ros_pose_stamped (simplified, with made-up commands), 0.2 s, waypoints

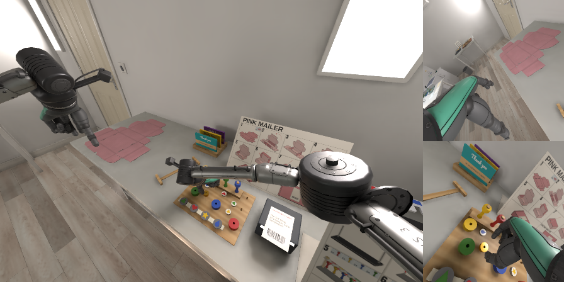R 495 98 56, -1 0 -100, 89 -46 -1, 20, tips 15 22 125, 15 71 126, 6 44 74, -10 40 66, -21 39 59. L 427 452 327, 1 0 -100, -42 -91 -1, 96, tips 15 12 123, 24 -106 124, 6 -107 125, -10 -40 66, -21 -39 59. Base. Head 9 31. Camera 121 14 570, 80 13 -58, 15 -99 -1
right_pose: {position: {x: 0.4947, y: 0.0978, z: 0.0558}, orientation: {x: -0.855, y: -0.518, z: 0.002, w: 0.003}}
right_gripper: {position: 0.0198}
right_thumb: {thumb_x: 0.0145, thumb_y: 0.0223, thumb_z: 0.1245}
right_index: {index_x: 0.0148, index_y: 0.0708, index_z: 0.1258}
right_middle: {middle_x: 0.0065, middle_y: 0.0435, middle_z: 0.0739}
right_ring: {ring_x: -0.0096, ring_y: 0.0403, ring_z: 0.0660}
right_little: {little_x: -0.0212, little_y: 0.0390, little_z: 0.0594}
left_pose: {position: {x: 0.4267, y: 0.4519, z: 0.3274}, orientation: {x: -0.977, y: 0.213, z: -0.005, w: 0.002}}
left_gripper: {position: 0.0960}
left_thumb: {thumb_x: 0.0153, thumb_y: 0.0124, thumb_z: 0.1229}
left_index: {index_x: 0.0237, index_y: -0.1062, index_z: 0.1241}
left_middle: {middle_x: 0.0063, middle_y: -0.1067, middle_z: 0.1251}
left_ring: {ring_x: -0.0100, ring_y: -0.0398, ring_z: 0.0660}
left_little: {little_x: -0.0212, little_y: -0.0389, little_z: 0.0593}
base: {forward: 0.0000, left: 0.0000, turn_left: 0.000}
head: {pan: 0.150, tilt: 0.550}

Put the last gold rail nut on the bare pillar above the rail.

right_pose: {position: {x: 0.4948, y: 0.0970, z: 0.0205}, orientation: {x: -0.852, y: -0.523, z: 0.002, w: 0.004}}
right_index: {index_x: 0.0147, index_y: 0.0709, index_z: 0.1258}
right_middle: {middle_x: 0.0065, middle_y: 0.0435, middle_z: 0.0740}
right_ring: {ring_x: -0.0097, ring_y: 0.0405, ring_z: 0.0660}
right_little: {little_x: -0.0213, little_y: 0.0386, little_z: 0.0596}
left_pose: {position: {x: 0.4268, y: 0.4521, z: 0.3278}, orientation: {x: -0.977, y: 0.213, z: -0.005, w: 0.002}}
left_thumb: {thumb_x: 0.0171, thumb_y: 0.0121, thumb_z: 0.1225}
left_index: {index_x: 0.0238, index_y: -0.1062, index_z: 0.1242}
left_middle: {middle_x: 0.0055, middle_y: -0.1063, middle_z: 0.1250}
left_ring: {ring_x: -0.0100, ring_y: -0.0399, ring_z: 0.0661}
left_little: {little_x: -0.0210, little_y: -0.0389, little_z: 0.0593}
base: {forward: 0.0001, left: 0.0000, turn_left: 0.001}
head: {pan: 0.148, tilt: 0.550}
